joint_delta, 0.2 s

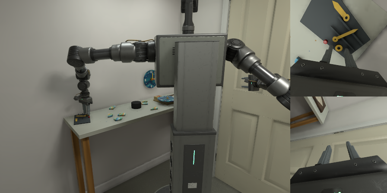R joints -53 25 55 135 -31 6 143, 310 -479 234, 97 16 -17, 17 3 99, 48. L joints 87 86 -123 85 -55 2 50, 314 675 34, 0 0 -100, 65 76 0, 36. Torso joints 800. Base. Camera -994 248 504, 96 -1 -26, -1 -100 -2

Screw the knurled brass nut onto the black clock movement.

R500500500500500501500500 L483491493493524503504500 B500500500
